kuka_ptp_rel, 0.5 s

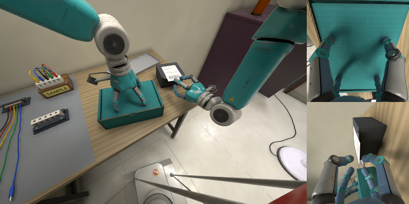R joints 62 27 -146 91 -36 -94 26, 438 -230 84, 95 26 -16, -30 69 -66, 29, tips 0 -21 123, 21 0 123, 0 21 123, -21 0 123. L joints 84 7 -113 70 92 -50 -55, 419 -7 89, 4 0 -100, 73 69 3, 126, tips 0 70 123, 70 0 123, 0 -70 123, -70 0 123. Torso joints 611. Base. Head -17 53. Camera 146 -22 397, 57 -18 -80, -30 -95 0

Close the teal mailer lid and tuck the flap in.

R: PTP_REL {A1 -3.12, A2 3.15, A3 7.55, A4 -6.31, A5 -4.74, A6 8.72, A7 -1.64}
R: GRIP(15.7)
R: SET_thumb({thumb_x 0.0, thumb_y 4.7, thumb_z -0.2})
R: SET_index({index_x -6.2, index_y 0.0, index_z -0.3})
R: SET_middle({middle_x 0.0, middle_y -4.6, middle_z -0.3})
R: SET_ring({ring_x 5.8, ring_y 0.0, ring_z -0.3})
L: PTP_REL {A1 0.14, A2 0.15, A3 -0.02, A4 0.37, A5 -0.08, A6 0.04, A7 0.23}
L: GRIP(125.5)
L: SET_index({index_x -1.1, index_y 0.0, index_z 0.0})
SET_torso({t1 1.0})
